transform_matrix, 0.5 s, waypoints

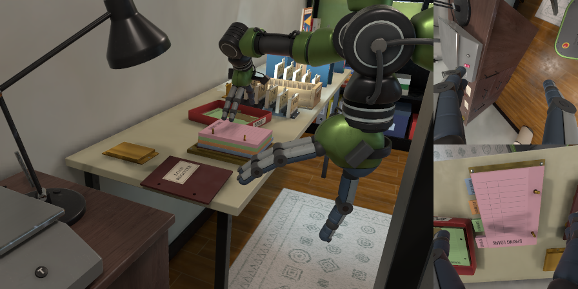R 307 -446 926, 0 1 -100, 37 93 1, 126, tips 0 -98 130, 12 99 131, -12 100 131. L 232 219 1014, 59 -1 -81, -81 0 -59, 126, tips 0 75 145, 12 -74 147, -12 -74 147. Base. Camera 306 674 1286, 6 -92 -39, -100 -8 3
right matrix: -0.931 0.366 0.003 0.307 0.366 0.931 0.006 -0.446 -0.001 0.007 -1.000 0.926; gripper: 0.126; thumb: 0.000 -0.098 0.130; index: 0.012 0.099 0.131; middle: -0.012 0.100 0.131
left matrix: -0.005 -0.808 0.590 0.232 -1.000 -0.002 -0.011 0.219 0.010 -0.590 -0.808 1.014; gripper: 0.126; thumb: 0.000 0.075 0.145; index: 0.012 -0.074 0.147; middle: -0.012 -0.074 0.147
base: 0.000 0.000 0.000

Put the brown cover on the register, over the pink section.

right matrix: -0.931 0.366 0.003 0.320 0.366 0.931 0.006 -0.421 -0.001 0.007 -1.000 0.923; thumb: 0.000 -0.095 0.133; index: 0.012 0.095 0.133; middle: -0.012 0.095 0.133
left matrix: -0.005 -0.808 0.589 0.233 -1.000 -0.002 -0.011 0.219 0.009 -0.589 -0.808 1.014
